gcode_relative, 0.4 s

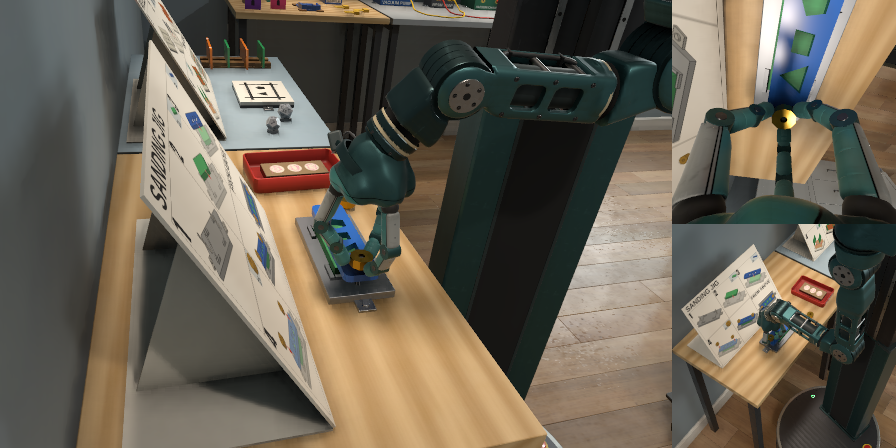R 119 -296 56, 0 0 -100, 6 100 0, 27, tips 0 -23 151, 19 11 152, -18 10 151. Base. Camera 673 -388 432, -86 8 -51, 5 100 9

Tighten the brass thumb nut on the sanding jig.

G91 G1 X-0.2 Y0.0 Z-0.5 A0.1 B0.0 C-22.4 S6.4
M100 (thumb) 0.0 31.4 -18.4
M100 (index) -36.5 -21.4 -30.1
M100 (middle) 36.6 -20.6 -28.5
